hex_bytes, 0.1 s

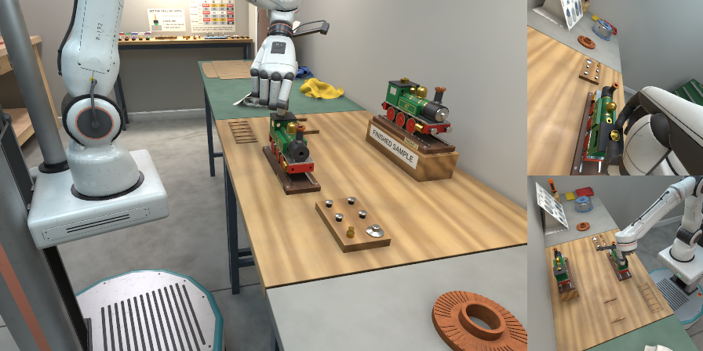R 51 286 845, -1 100 1, -15 0 -99, 15, tips 24 41 154, 24 93 156, 9 62 106, -14 57 94, -31 56 84. Base. Camera 1260, 0 48 88, 100 -1 0

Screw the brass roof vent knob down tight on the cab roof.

80280C7FA80280958CE42800800800800800800800800800800800800800800800800800800
